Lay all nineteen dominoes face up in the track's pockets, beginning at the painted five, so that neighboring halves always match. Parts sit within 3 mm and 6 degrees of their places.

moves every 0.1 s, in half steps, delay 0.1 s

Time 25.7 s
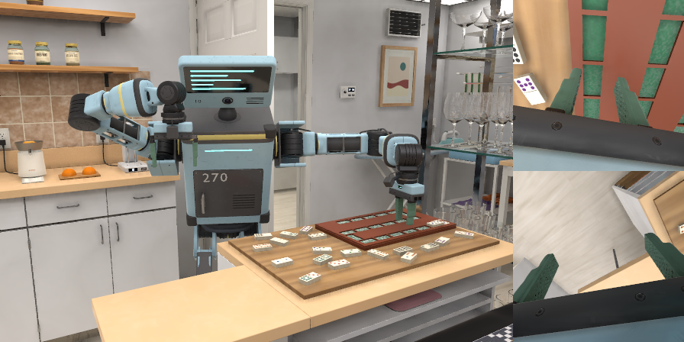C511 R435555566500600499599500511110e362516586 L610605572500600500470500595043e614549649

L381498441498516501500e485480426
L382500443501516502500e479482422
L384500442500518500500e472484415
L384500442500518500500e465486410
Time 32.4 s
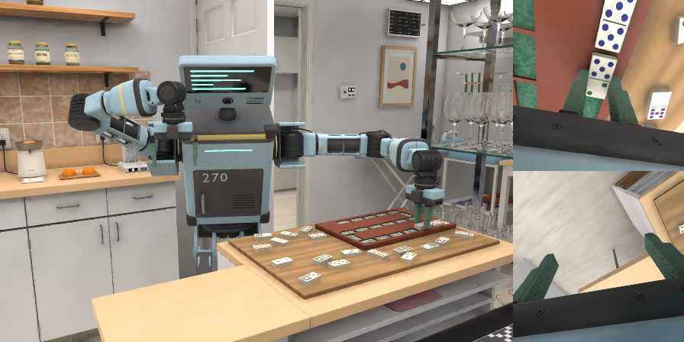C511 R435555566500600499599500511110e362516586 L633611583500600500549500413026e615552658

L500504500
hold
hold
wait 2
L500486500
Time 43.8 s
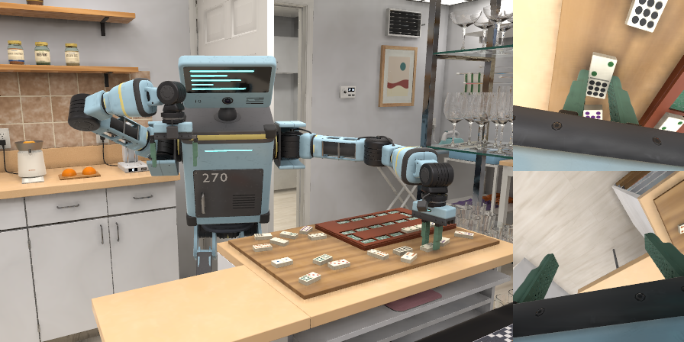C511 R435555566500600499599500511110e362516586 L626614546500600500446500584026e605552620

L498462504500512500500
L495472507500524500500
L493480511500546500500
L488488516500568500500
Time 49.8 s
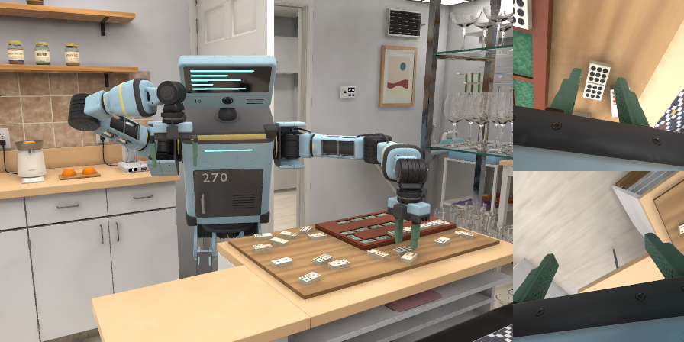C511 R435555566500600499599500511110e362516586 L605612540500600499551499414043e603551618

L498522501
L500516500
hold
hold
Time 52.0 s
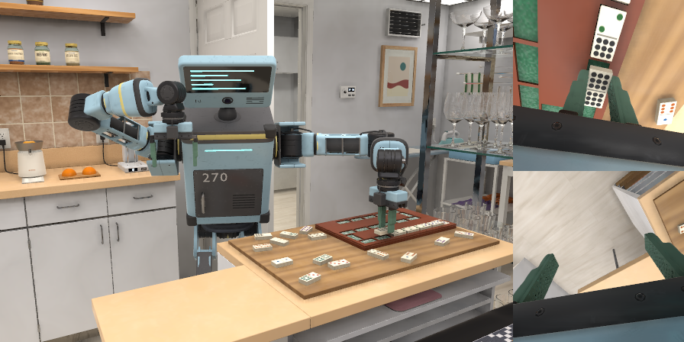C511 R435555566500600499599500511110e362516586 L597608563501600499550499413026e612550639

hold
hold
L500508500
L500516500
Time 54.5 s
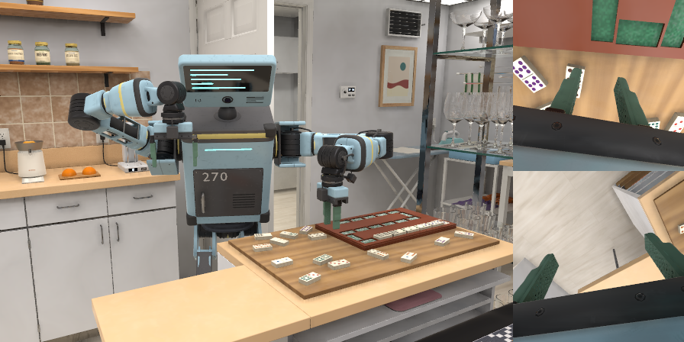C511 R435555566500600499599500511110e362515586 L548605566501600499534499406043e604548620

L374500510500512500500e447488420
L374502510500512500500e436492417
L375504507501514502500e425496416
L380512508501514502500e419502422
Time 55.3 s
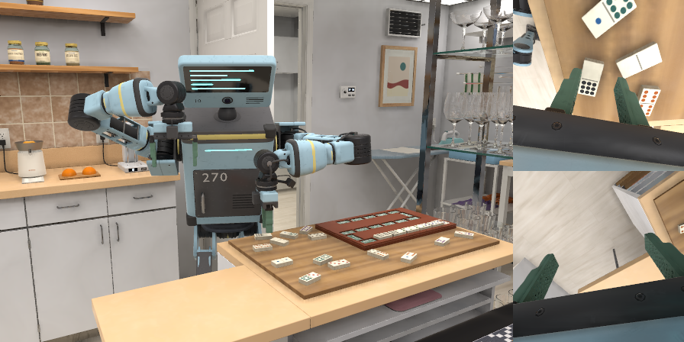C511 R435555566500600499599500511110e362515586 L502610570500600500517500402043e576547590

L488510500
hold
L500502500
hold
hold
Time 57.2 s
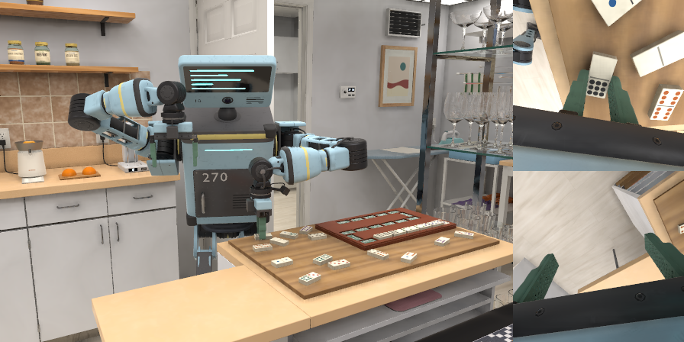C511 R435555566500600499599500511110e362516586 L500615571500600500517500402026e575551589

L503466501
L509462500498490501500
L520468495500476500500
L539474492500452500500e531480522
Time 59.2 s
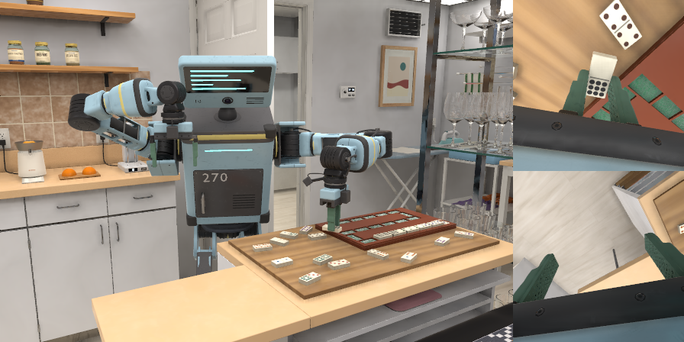C511 R435555566500600499599500511110e362516586 L559605558499600500541500591026e605547621

L567502485499416498500e513502523
L567506485498416501500e511496524
L564508487498420501500
L555508487500432500500
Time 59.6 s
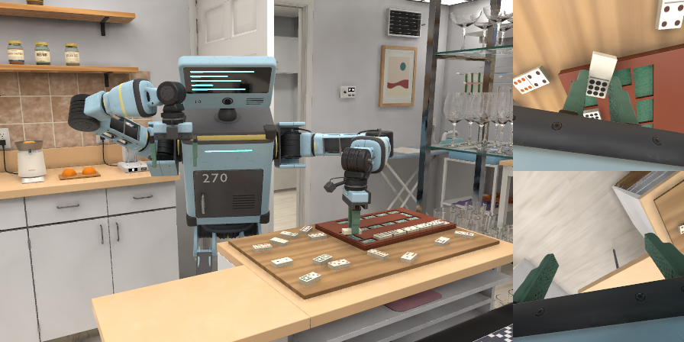C511 R435554566500600499599500511110e362515586 L574605555499600499480501598026e607547625

L543516491502444499500
L528506493499464498500
L514504497500480500500
L506504499
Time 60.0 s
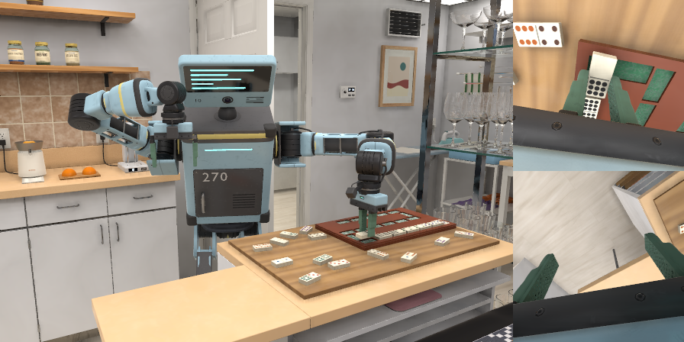C511 R435555566500600499599500511110e362515586 L580608554500600500451500587026e608548626

L502504499
hold
hold
hold
L507502505
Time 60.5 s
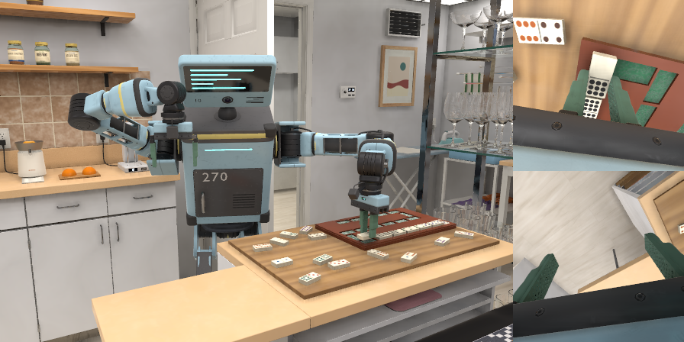C511 R435555566500600499599500511110e362515586 L581608553500600500451500587026e607548626

L512504509
L510508506
L503512501
L500512500
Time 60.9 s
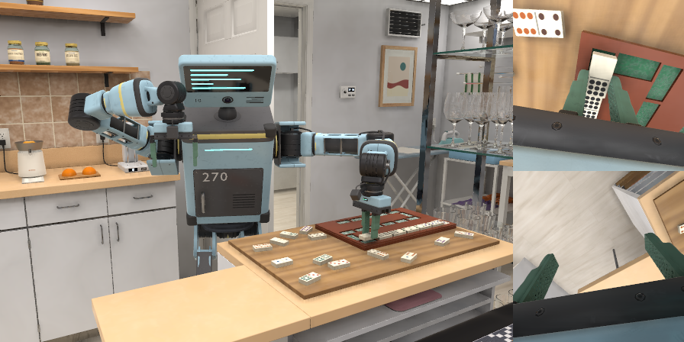C511 R435555566500600499599500511110e362515586 L583610555500600500451500587026e608549628

L500510500
L500508500
L500506500500498500510
L500504500
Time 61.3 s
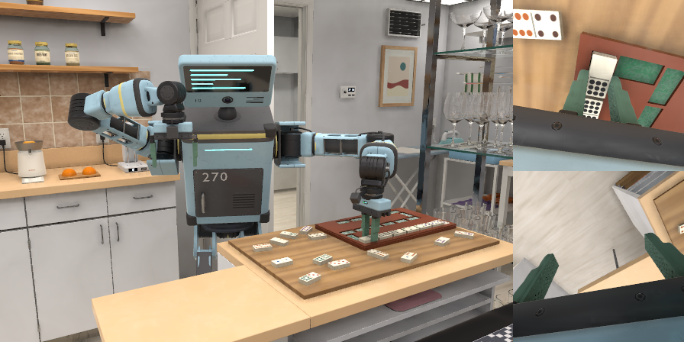C511 R435555566500600499599500511110e362515586 L582612555500600500451500587028e608550627

hold
hold
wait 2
L500486500
L497474499500502500507
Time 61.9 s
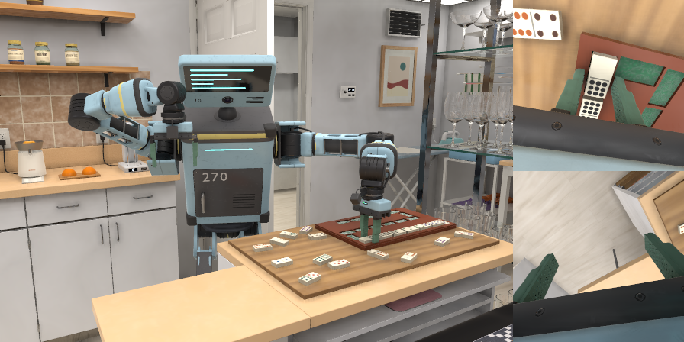C511 R435555566500600499599500511110e362515586 L582612555500600500450500587036e608549627

L485470502500510500500
L463474503500518500500
L429480504500534500500e490486478
L400486506500550500500e483484466
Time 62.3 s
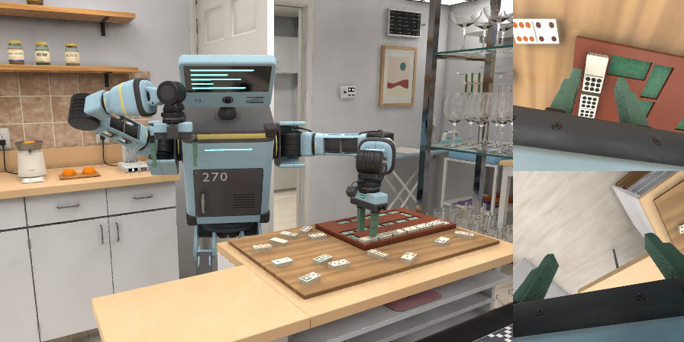C511 R435555566500600499599500511110e362516586 L577606555500600500459500591043e607547625

L385494508500560500500
L378496508500562500500
L376502509500562500500
L379502507500562500500e453490434
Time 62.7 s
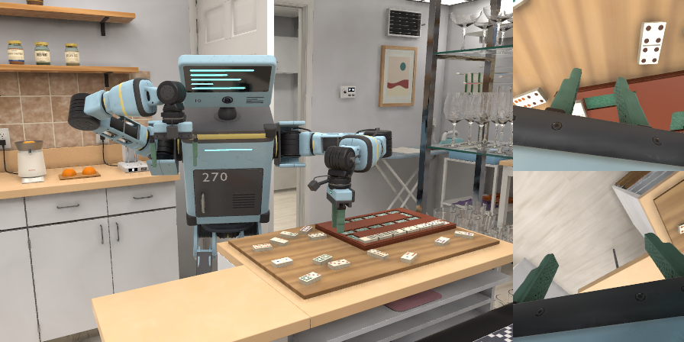C511 R435555566500600499599500511110e362515586 L551604557500600500503500600043e601546614

L379506507500562500500
L380510508500560500500
L397518508500552500500
L420524504500540500500
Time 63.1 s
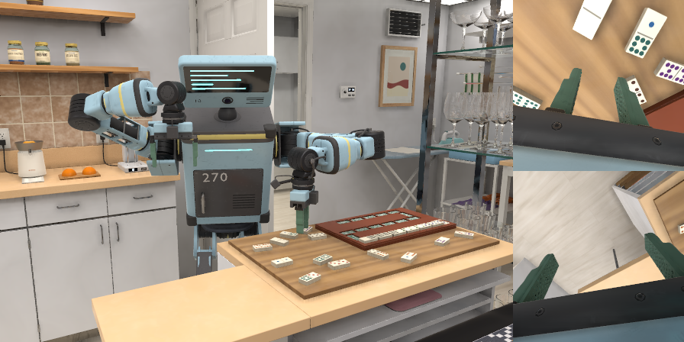C511 R435555566500600499599500511110e362516586 L525606558500600500547500588043e588546600

L448522502501526502500
L473516501501514502500
L491508500500506500500
L497504499
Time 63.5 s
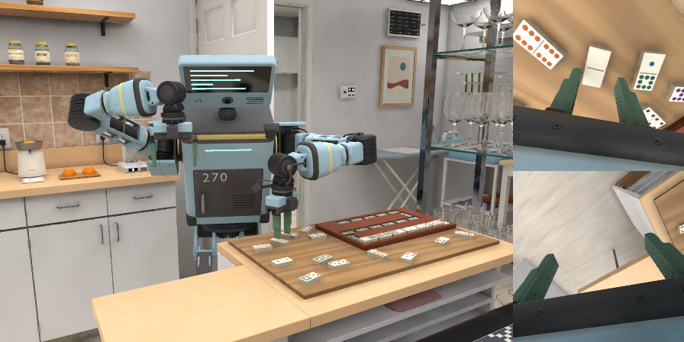C511 R435555566500600499599500511110e362516586 L515610559500600500561500579043e583548595

L500502500
hold
hold
L500500500
L499502498
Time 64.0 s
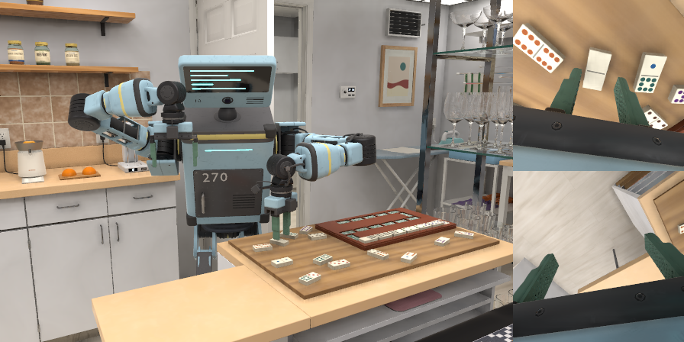C511 R435555566500600499599500511110e362516586 L515611559500600500562500579043e583548595

L498512497e499498498
L497520495
L498520497
L499514498
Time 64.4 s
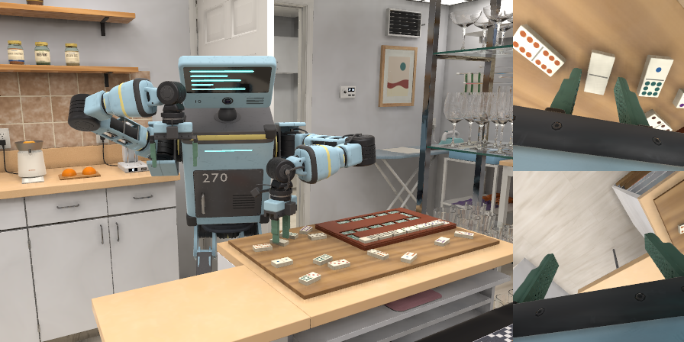C511 R435555566500600499599500511110e362516586 L515614558500600500562500579043e582549594

hold
hold
L500500500500500500472
hold
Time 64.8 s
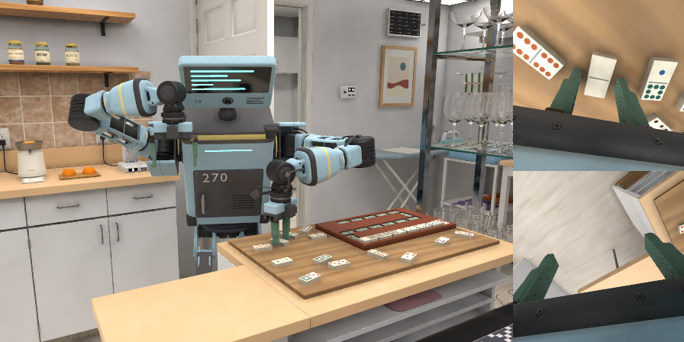C511 R435555566500600499599500511110e362516586 L515615558500600500562500579043e582549594

hold
hold
hold
hold
L500482500
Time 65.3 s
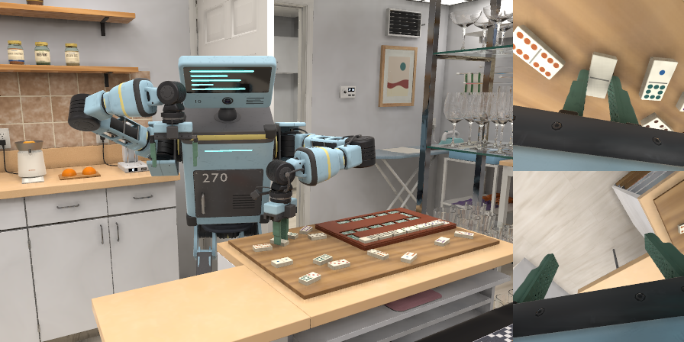C511 R435555566500600499599500511110e362516586 L515615558500600500562500579026e582549594

L503464501
L513458502500502500500
L530464504500506500500
L562474504500512500500
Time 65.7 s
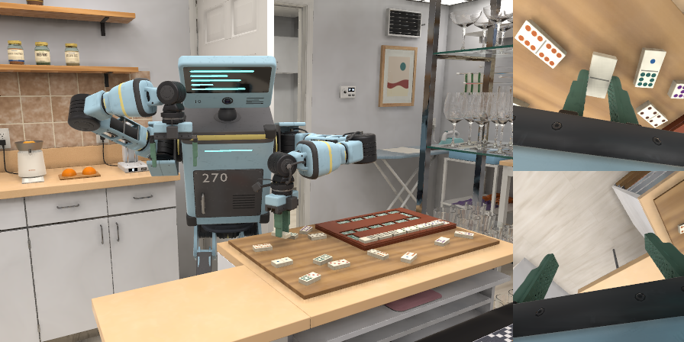C511 R435555566500600499599500511110e362516586 L518607558500600500563500578026e585546597

L589484507500518500500e557492555
L603490508500520500500e564496567
L603496508500520500500e556502567
L606500509502520499500e554506571
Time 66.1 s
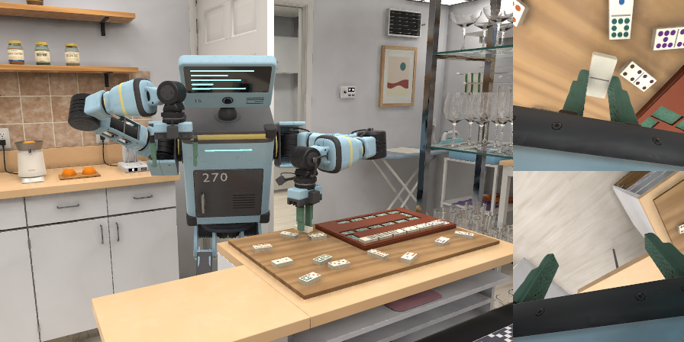C511 R435555566500600499599500511110e362516586 L539605560500600499574501568026e598546610

L606500509502520499500e545508567
L605504507500520500500e541508569
L603508508500520500500e534508564
L591510506499518498500e525508552
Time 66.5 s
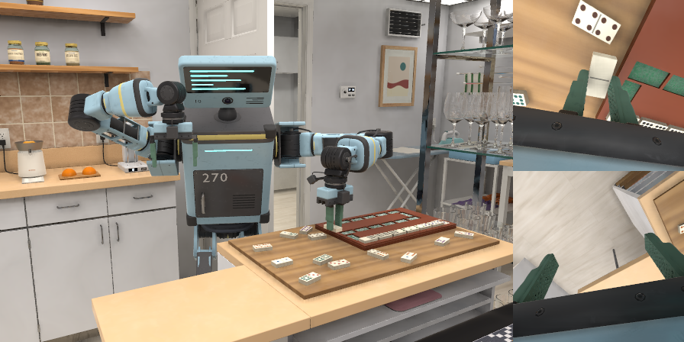C511 R435555566500600499599500511110e362516586 L562605562499600499583501556026e607547625

L569514504499514498500e516506537
L543512503502510499500
L526506501
L510504501
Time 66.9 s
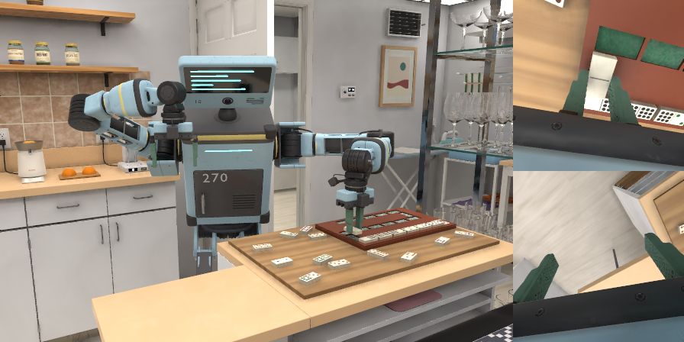C511 R435555566500600499599500511110e362516586 L573608562500600500587500549026e609548631

L503504501
hold
hold
hold
L498504492
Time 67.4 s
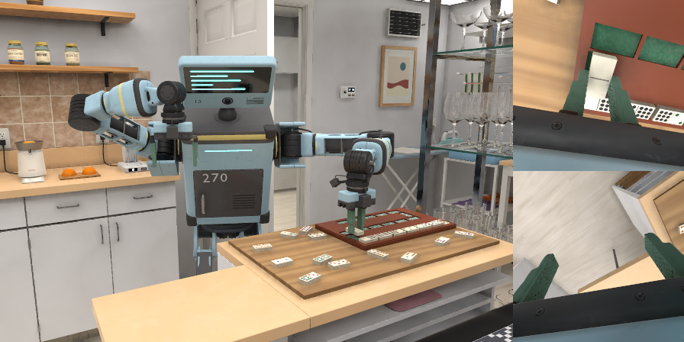C511 R435555566500600499599500511110e362516586 L574608562500600500587500549026e610549631

L498508488
L499510489
L500512496
L500512500
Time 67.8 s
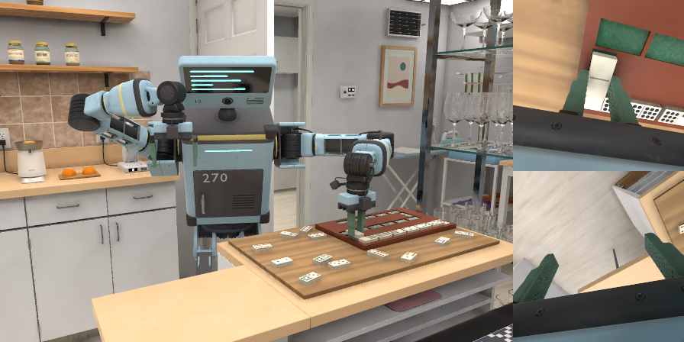C511 R435555566500600499599500511110e362516586 L573610560500600500587500549026e609549629

L500510500
L498508501
L500508500500500500510
L500504500
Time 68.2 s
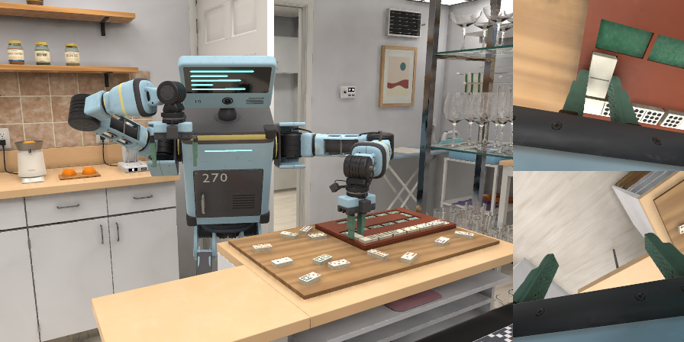C511 R435555566500600499599500511110e362516586 L573612561500600500587500549026e609550629

hold
hold
L500502500
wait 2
L500488500
L503476501500498500507
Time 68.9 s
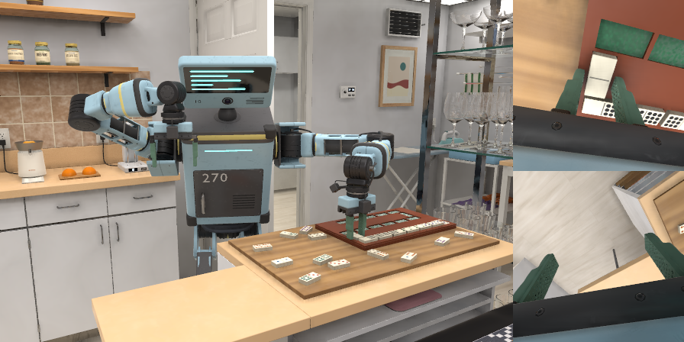C511 R435555566500600499599500511110e362516586 L573610561500600500587500549036e609550629

L513470499500490500500
L529474498500476500500
L556480493500454500500
L580486491500434500500
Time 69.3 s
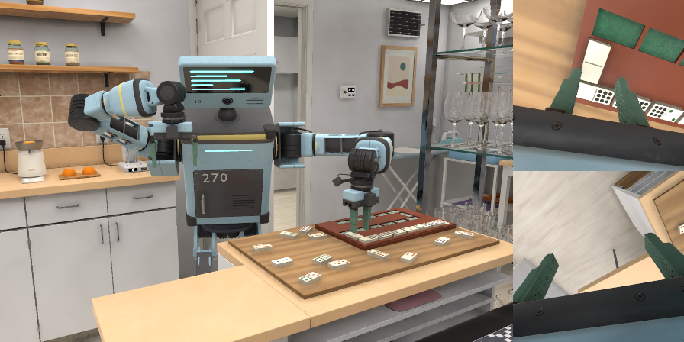C511 R435555566500600499599500511110e362516586 L580606560500600500576500565043e610549631

L594492490500422500500
L596496491500420500500e505496518
L596500491500418500500e503496510
L597500488499418498500e500498500
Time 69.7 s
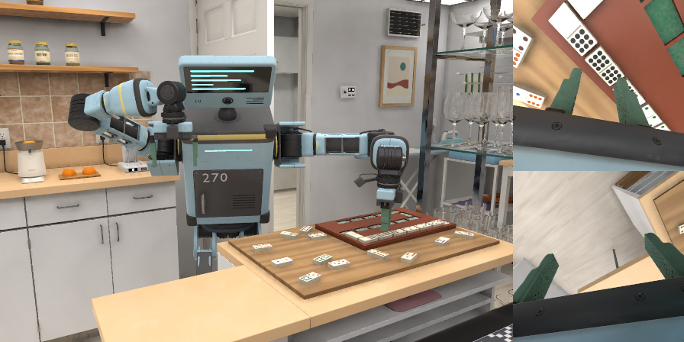C511 R435555566500600499599500511110e362516586 L601604558499600500526500597043e611548635

L598504490500418500500e499500498
L597504488500418500500
L598508490500418500500
L595510489499420498500
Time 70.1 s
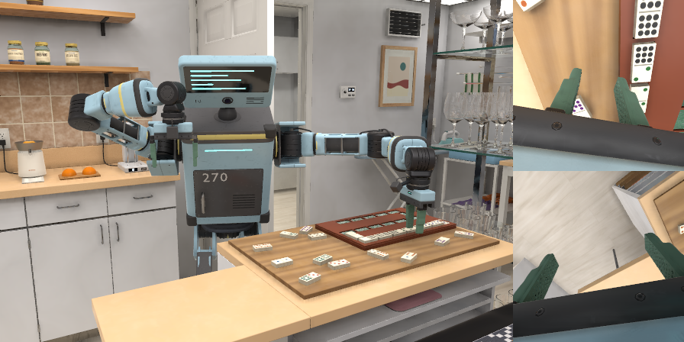C511 R435555566500600499599500511110e362516586 L622605556499600500464500593043e610549632

L580518491501432497500
L562524492501448497500
L542520492499466498500
L523514496499482498500
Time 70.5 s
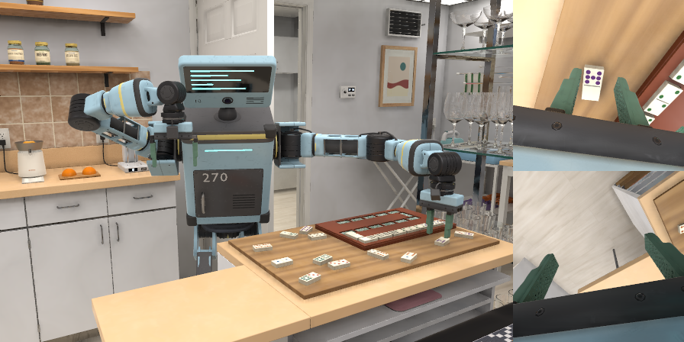C511 R435555566500600499599500511110e362516586 L636610555500600500430500571043e608551626

L508506498500492500500
L502504499500498500500
hold
hold
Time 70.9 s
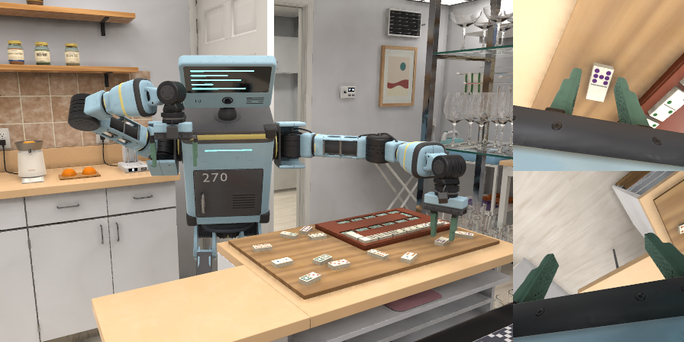C511 R435555566500600499599500511110e362516586 L637611554500600500427500569043e607551625

hold
L502512508
L503522514
L502522512
L500512504
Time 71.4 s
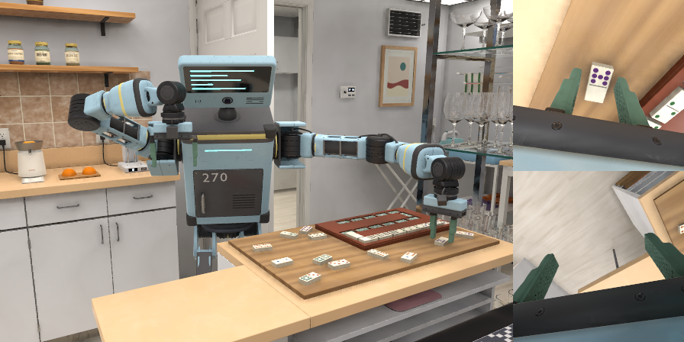C511 R435555566500600499599500511110e362516586 L638614556500600500427500569043e608552627

L500506500
hold
hold
L500500500500500500472
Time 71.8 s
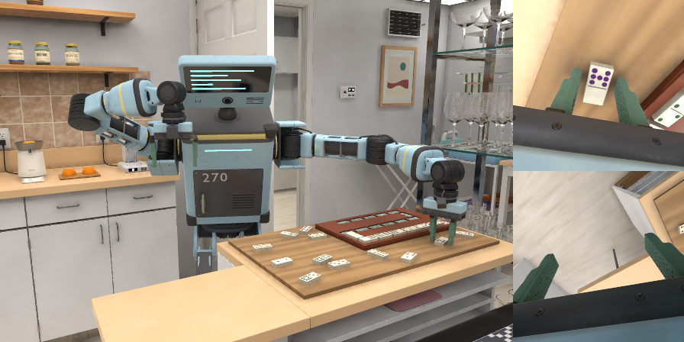C511 R435555566500600499599500511110e362516586 L638615556500600500427500569043e608553627

hold
hold
hold
hold
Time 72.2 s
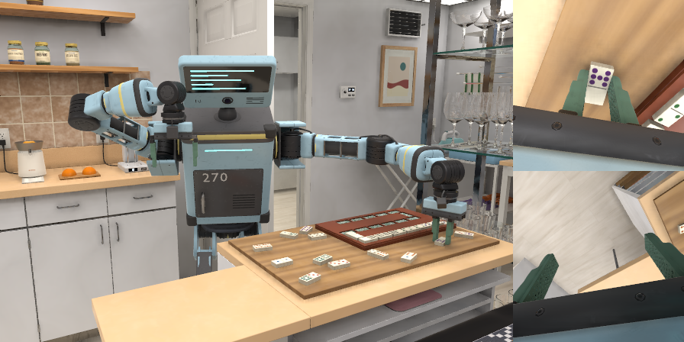C511 R435555566500600499599500511110e362516586 L638615556500600500427500569026e608553627

hold
L498482501
L498466501500502500500
L492462502500512500500e503480505
L484468504500524500500
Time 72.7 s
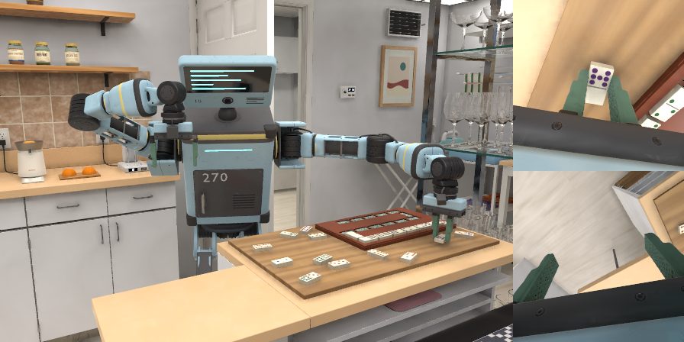C511 R435555566500600499599500511110e362516586 L637610556500600500429500570026e609550628

L471476510500546500500
L457484513500566500500
L449488515500578500500
L446492515500580500500
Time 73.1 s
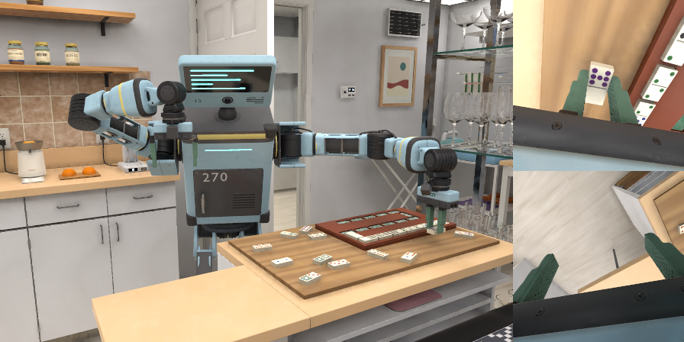C511 R435555566500600499599500511110e362516586 L630606558500600500461501592026e611549634

L446496515501582502500
L449498515501582502500e507496524
L448498514500582500500e505492518
L446498515500582500500
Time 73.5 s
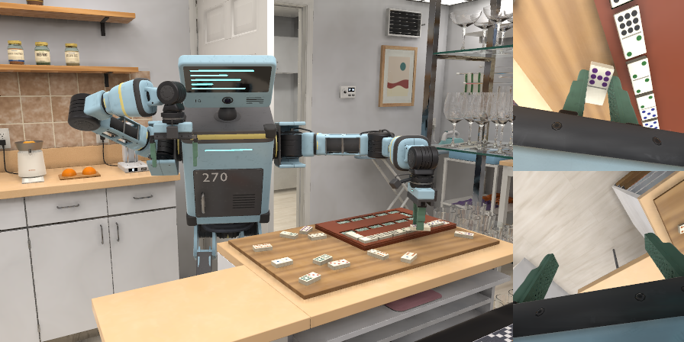C511 R435555566500600500599500511110e362516586 L619605562500600499522500597026e612549640

L444500516501582502500
L447502516501582502500
L448500514500582500500
L446500515500582500500
